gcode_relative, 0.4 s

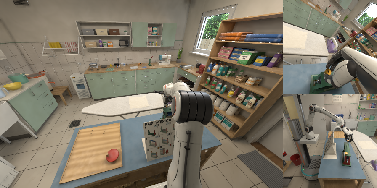R 704 -255 221, 0 0 -100, 82 -58 0, 22, tips 22 46 176, 34 89 178, 9 88 177, -14 60 79, -31 60 72. Base. Camera 30 136 816, 83 -18 -53, -21 -98 0

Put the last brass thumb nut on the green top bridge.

G91 G1 X-0.4 Y0.3 Z-2.4 A0.0 B0.0 C0.0 S6.9
